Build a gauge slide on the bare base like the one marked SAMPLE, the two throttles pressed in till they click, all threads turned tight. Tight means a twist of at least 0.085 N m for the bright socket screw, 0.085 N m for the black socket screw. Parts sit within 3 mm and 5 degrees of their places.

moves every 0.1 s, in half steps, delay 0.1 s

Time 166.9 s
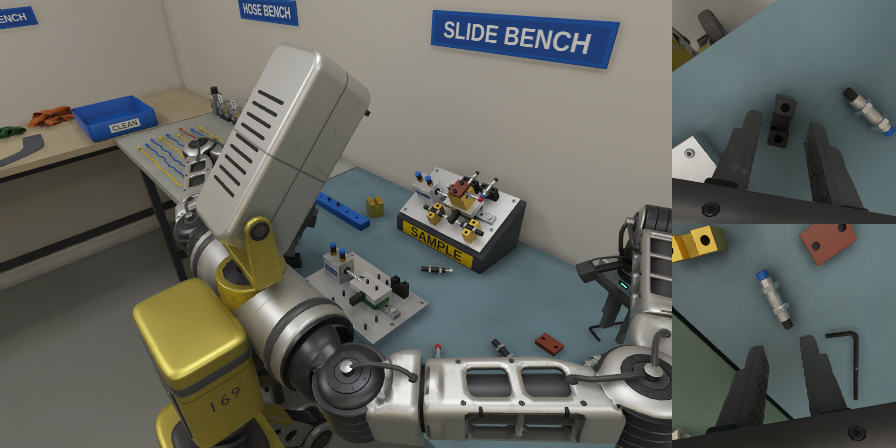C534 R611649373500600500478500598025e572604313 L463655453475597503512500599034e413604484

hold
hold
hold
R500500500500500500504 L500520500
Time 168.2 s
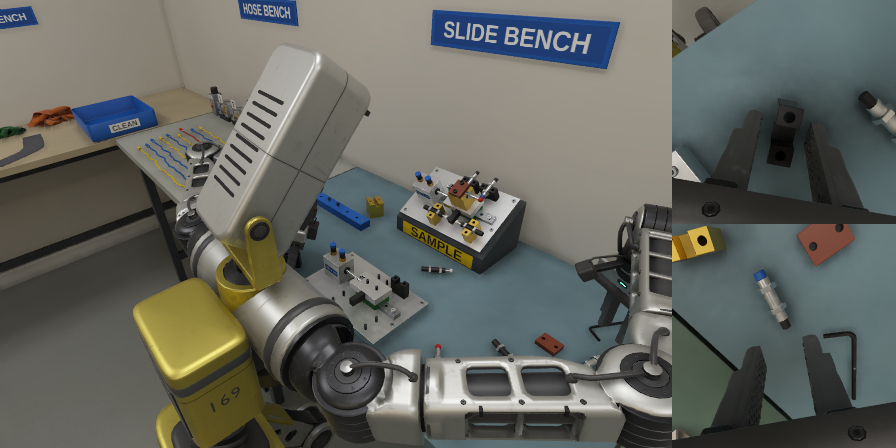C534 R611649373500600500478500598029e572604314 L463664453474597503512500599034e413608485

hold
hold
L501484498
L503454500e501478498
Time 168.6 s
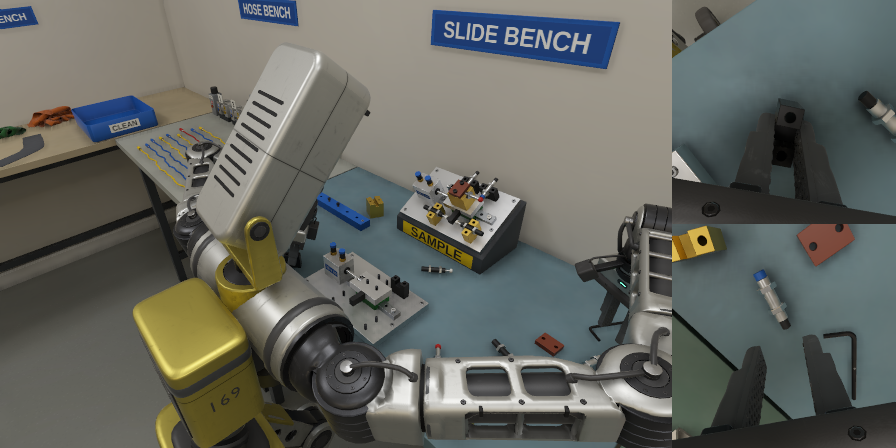C534 R611649373500600500478500598029e572604314 L463663453474597503512500599016e413608485

L513422495500506500500e518460498
L531400488500514500500
L553400477500522500500
L579416465500532500500e600424490
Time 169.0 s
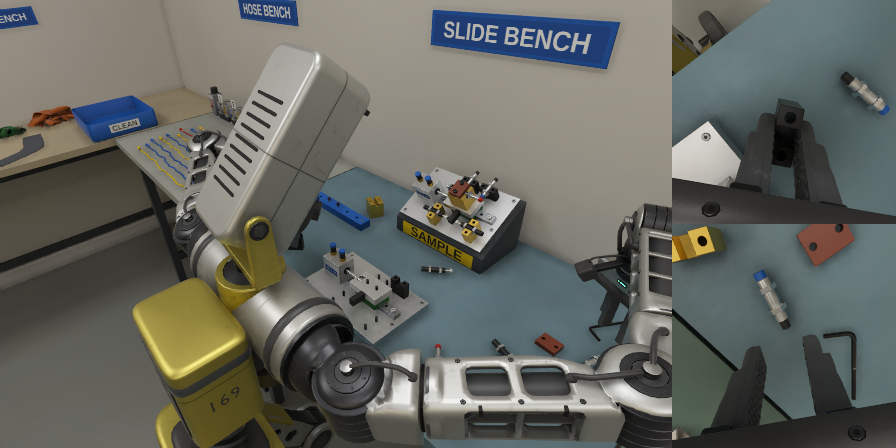C534 R611649373500600500478500598029e572604314 L468646451475597505519500598016e417600485

L599440458499540502500e615408474
L609462455502544501500e622424464
L614482454500546500500e622450460
L616496450498548499500e616460450
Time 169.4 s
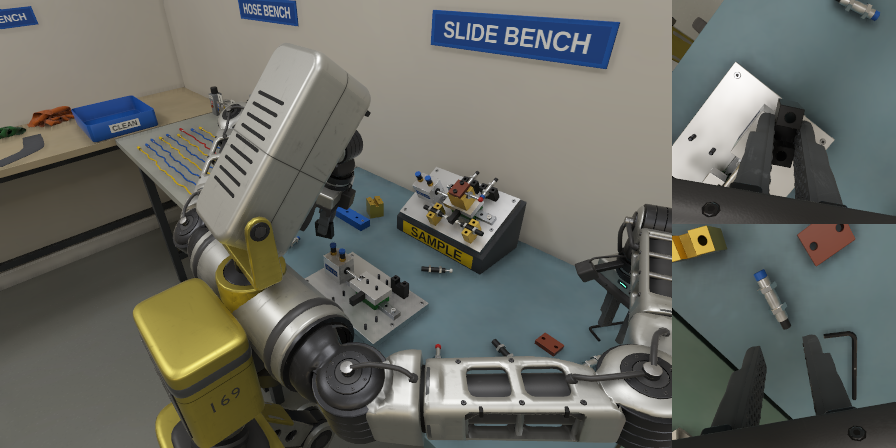C534 R611649373500600500478500598029e572604314 L488634442477596512546500589016e440584480

L615512452498548499500e609478447
L610530456500544497500
L589556465500536497500
L558578477500524497500
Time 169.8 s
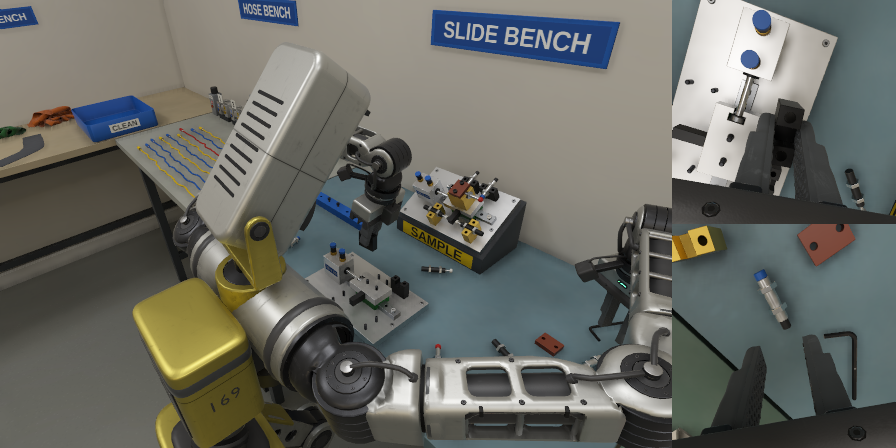C534 R611649373500600500478500598029e572604314 L512638432482597519572501569016e464579469

L530582489501512498500
L511572495
L501548498498502499500
L499522502
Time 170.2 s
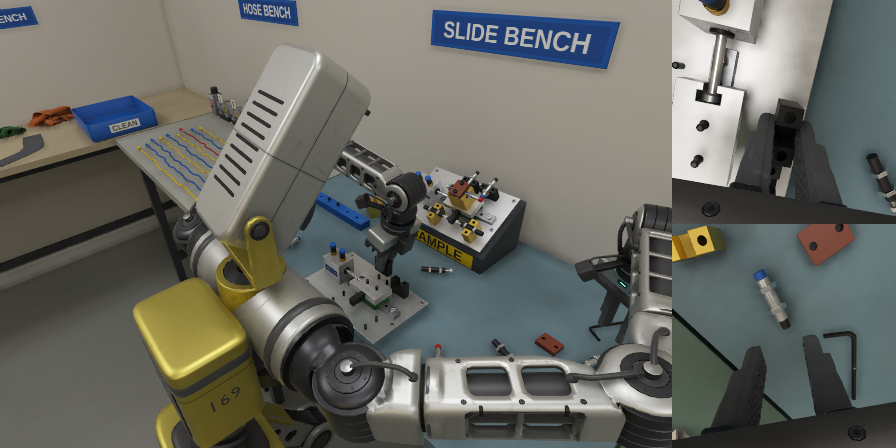C534 R611649373500600500478500598029e572604314 L517653429484596521578500563016e474587467

hold
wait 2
L498500499
L498502499
L498504499500498500500
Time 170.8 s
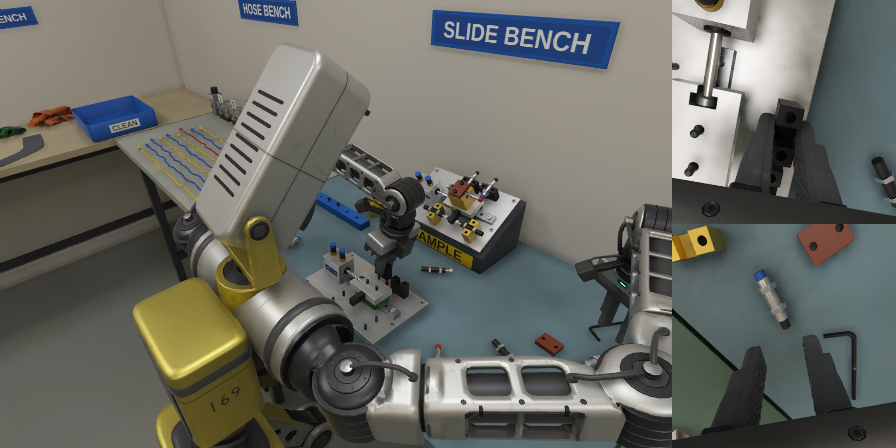C534 R611649373500600500478500598029e572604314 L517655430484597520578500562016e474589467

L498506499
L498510499
L501516498
L501520498
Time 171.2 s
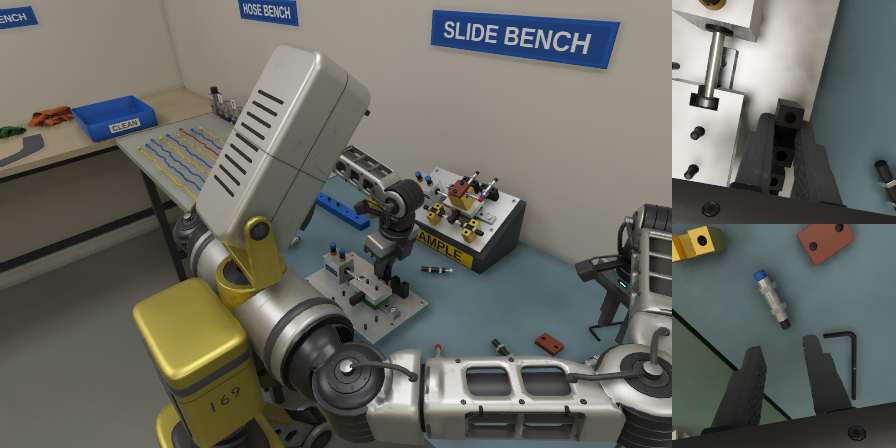C534 R611649373500600500478500598029e572604314 L517656429484597520577500563016e474589467

L500518500
L500510500
hold
hold
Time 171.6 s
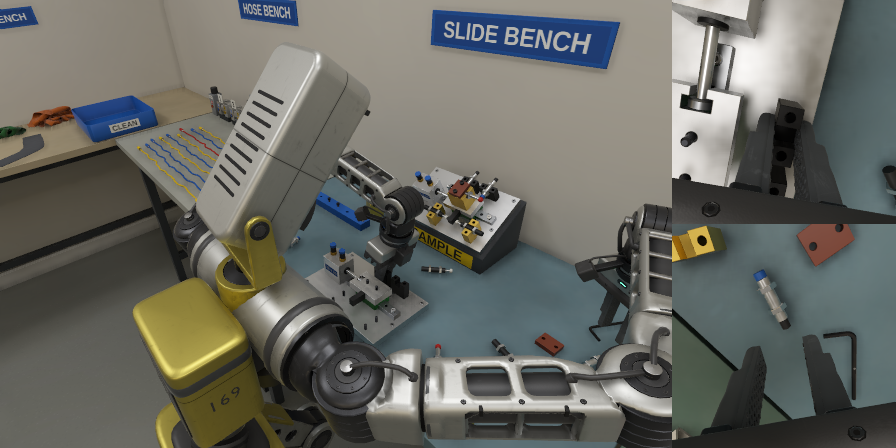C534 R611649373500600500478500598029e572604314 L517660429484597520578500563016e475591468

L500502500500500500510
hold
hold
hold
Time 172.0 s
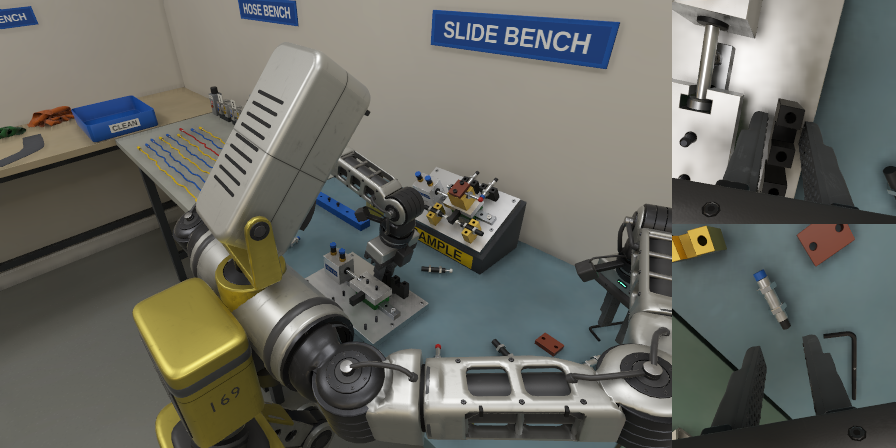C534 R611649373500600500478500598029e572604314 L517660429484597520578500563026e475591467

R500512500500490500500 L500486500
R500536500500472500500 L500460500
R501554498500466500500 L495436504500496500500e482464497
R501556498500474500500 L487426508498488499500e472460502
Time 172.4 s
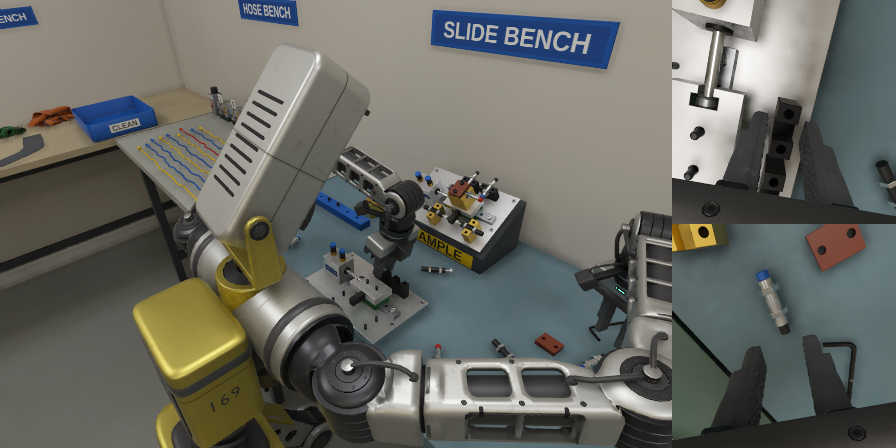C534 R611654373500600499466500594029e572605314 L517654429484597520577500563026e474589467

R498540499500486500500 L465432522497468498500e449466520
R497518500 L434444541495440494500e412474540
L408462557494418491500
L396482563495408489500
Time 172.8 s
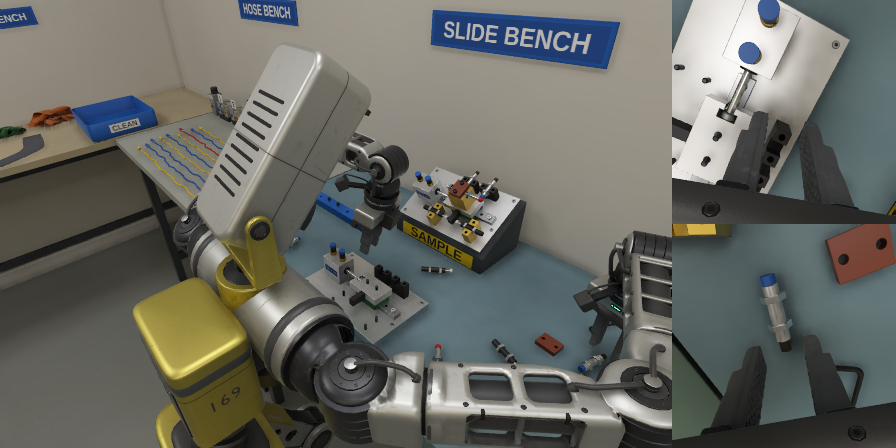C534 R611661373500600500458500591029e572608313 L507641436483598512554499584026e463582472

L394496567497404488500
L394502569498402489500
L394508569501402488500
L394512572504402488500
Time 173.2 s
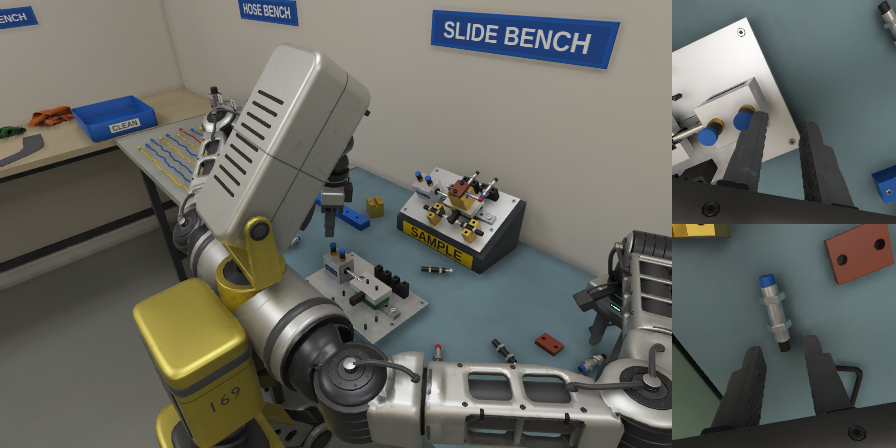C534 R611660373500600500458500591029e572608313 L485640450488599498487500599026e430586482

L394516572505402489500
L397522572509404491500
L413530560509420494500
L439538545507444497500
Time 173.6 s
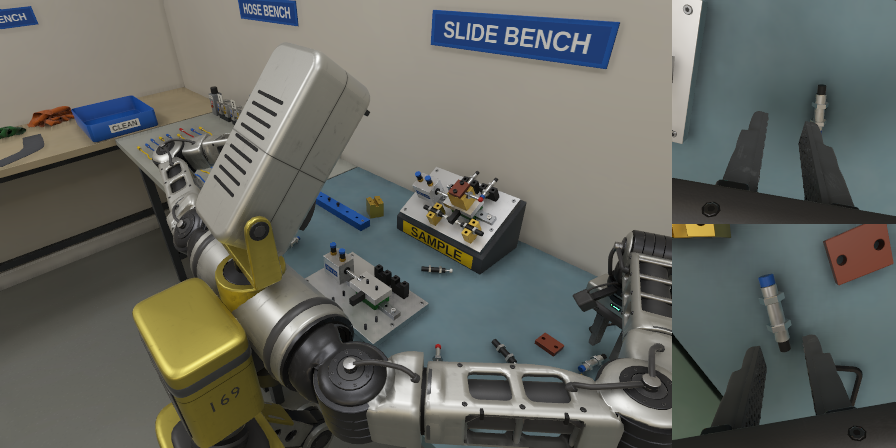C534 R611660373500600500458500591029e572608313 L463644465499600498426501567026e397603479

L464534526504468501500
L486518510502486501500
hold
hold
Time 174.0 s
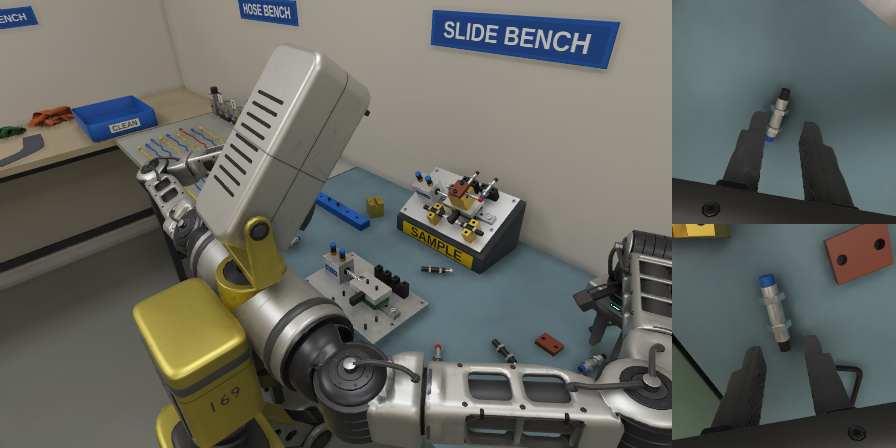C534 R611660373500600500458500591029e572608313 L457649469500600500414500551026e387612473

hold
hold
L500500503
hold
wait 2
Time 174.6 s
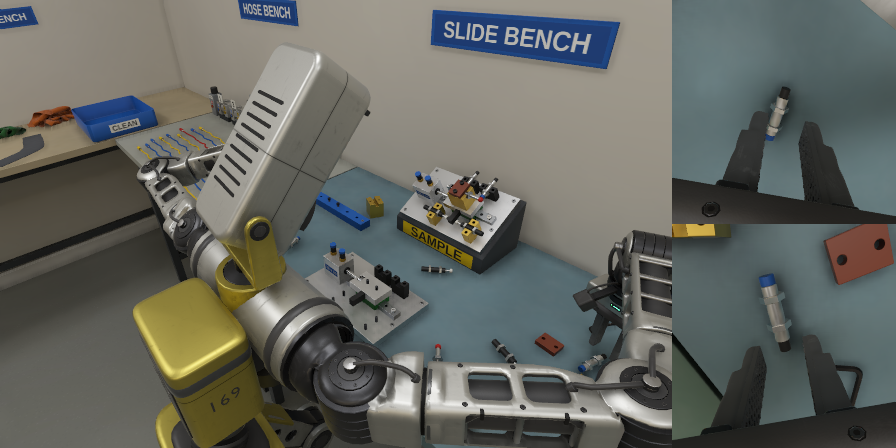C534 R611660373500600500458500591029e572608313 L457649470500600500414500551026e387612473

R501516498500498500500 L500500500500500500505
R501532498
R501536498
R500526500
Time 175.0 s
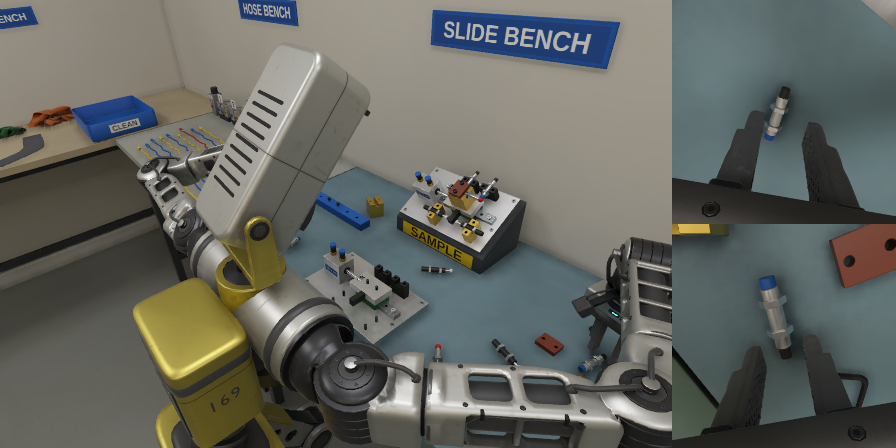C534 R611665373500600500457500590029e572609313 L457649470500600500414500551031e387612473

R500514500
hold
hold
hold
R500500500500500500470
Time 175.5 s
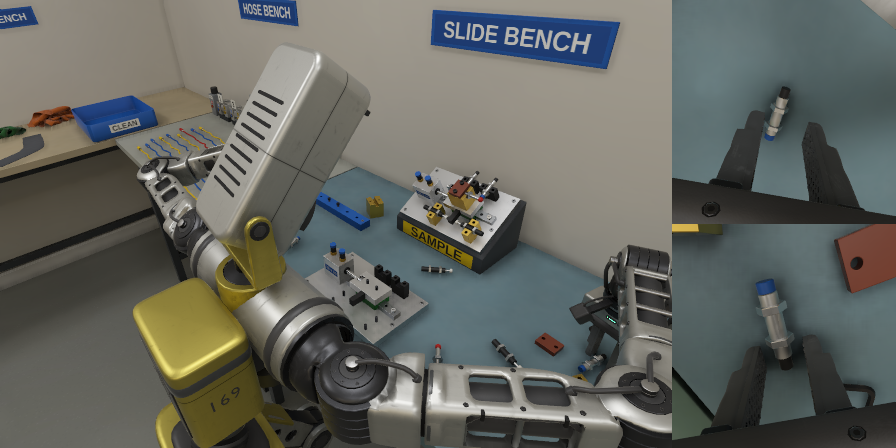C534 R611667373500600500457500590029e573611313 L457649470500600500414500551031e387612473

hold
hold
hold
R496488502
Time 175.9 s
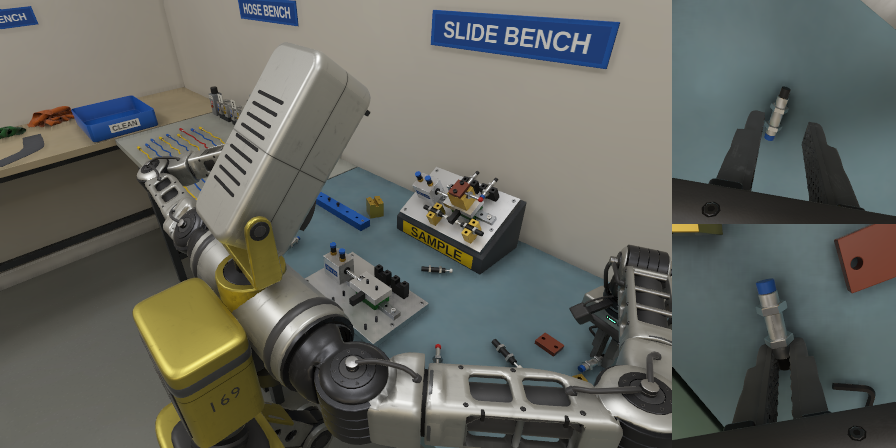C534 R611667373500600500457500590010e573611313 L457649470500600500414500551031e387612473

R492466504500498500500
R472450519
R441448541500496500500
R414456559500492500500
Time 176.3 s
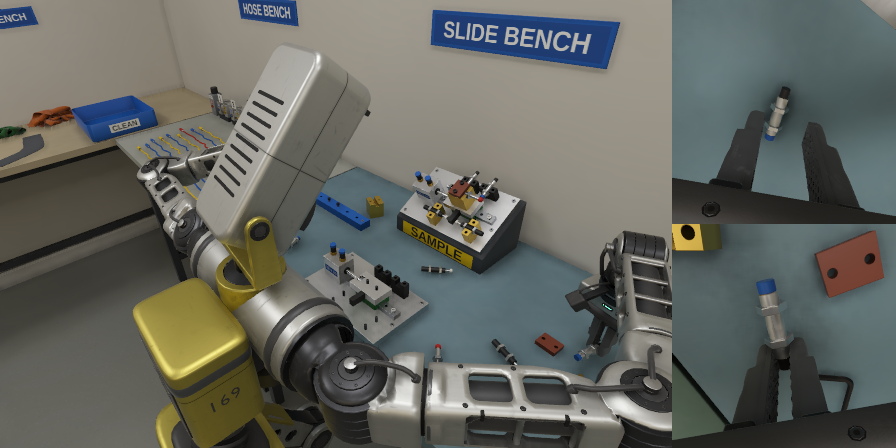C534 R607660376500600500456500590010e572609313 L457649470500600500414500551031e387612473

R400466568500492500500e502480528
R394474569499492502500e502480538
R393480571500492503500e502484548
R392482573502492501500e500484559
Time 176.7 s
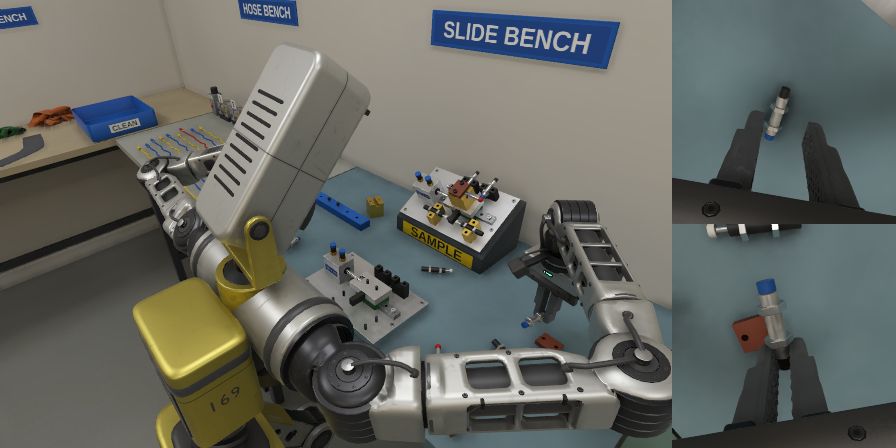C534 R586653390500600499451501587010e573605319 L457649470500600500414500551031e387612473

R392484573500492500500
R393484571500492500500
R393484571500492503500
R394482572502492501500
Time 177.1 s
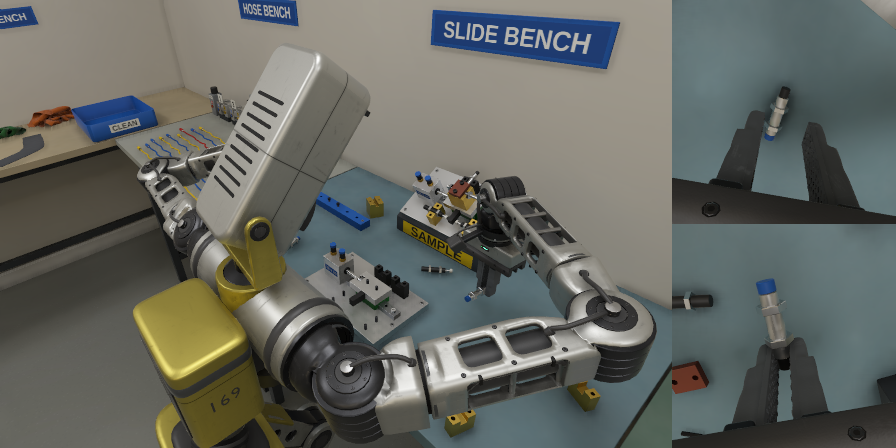C534 R563650406500600499446501584010e572601333 L457649470500600500414500551031e387612473

R394482572500492500500
R393486571500492500500e467480592
R393490571502492501500e458480593
R397498569502492501500
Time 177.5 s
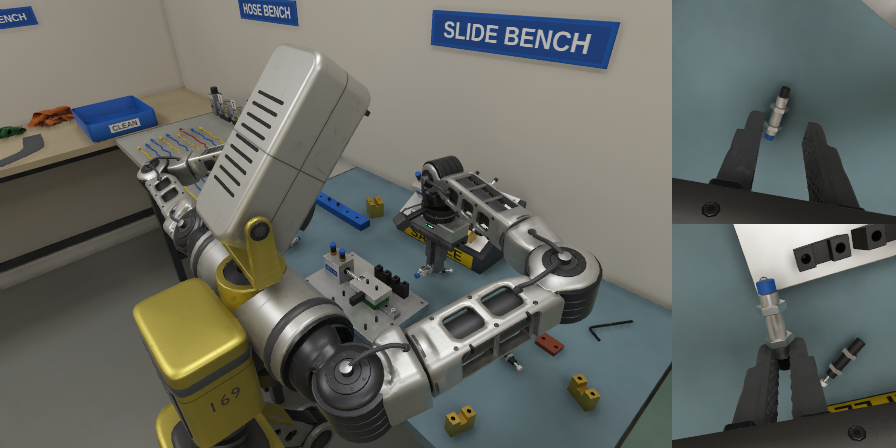C534 R541646421500600499441501581010e567598352 L457649470500600500414500551031e387612474

R405510565502492501500
R428524549500494500500
R461534527
R486532510
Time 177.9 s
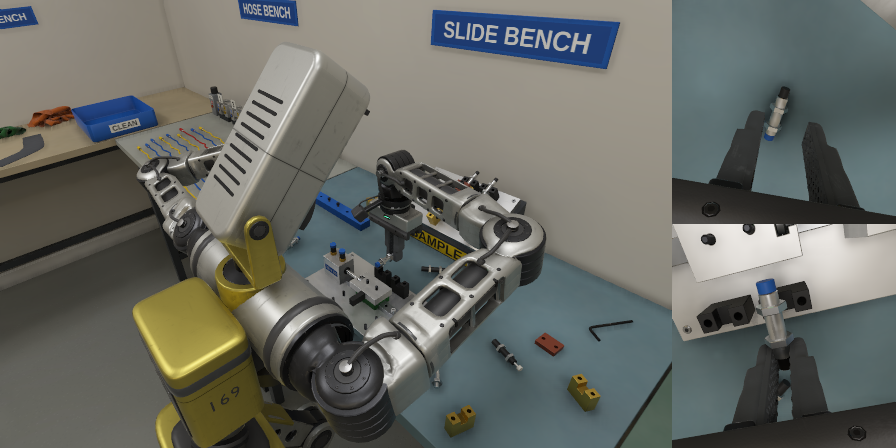C534 R523649433500600499437501578010e557597369 L457649470500600500414500551031e387612473

hold
hold
hold
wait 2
R503500500
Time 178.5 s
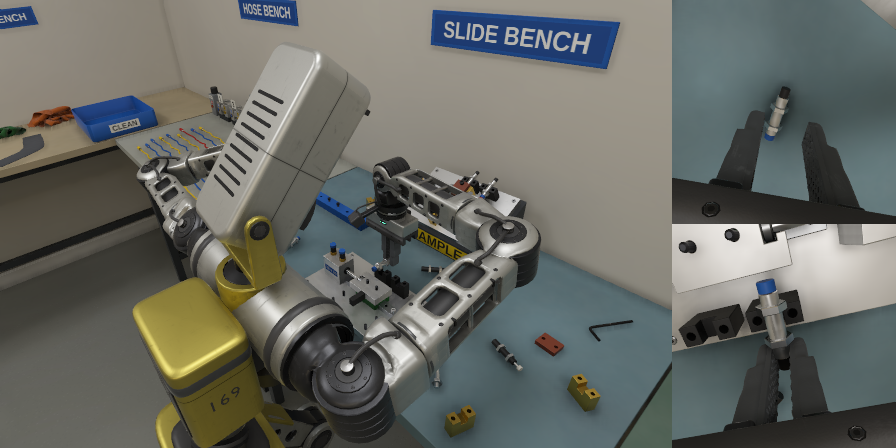C534 R522652434500600500437500578010e557599371 L457649470500600500414500551031e387612473

hold
R501500498
hold
hold
R500504500500498500500
